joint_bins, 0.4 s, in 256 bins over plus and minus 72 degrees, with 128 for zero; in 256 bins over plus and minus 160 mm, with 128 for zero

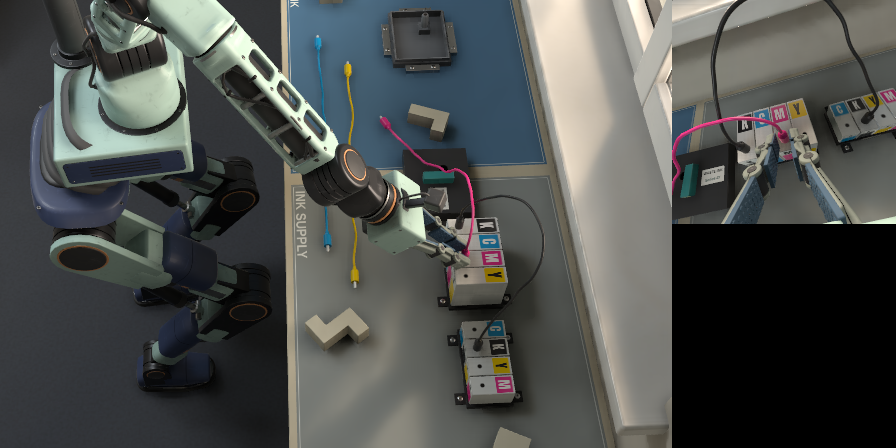R joints 75 29 27 111 49 22 -90, 487 -380 104, 65 -7 -76, -11 -99 -1, 17. Torso joints 245. Base. Camera 196 -1036 1275, 9 53 -84, 99 -16 0

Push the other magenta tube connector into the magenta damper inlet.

131 123 126 130 129 140 135 32 128 128 128 128
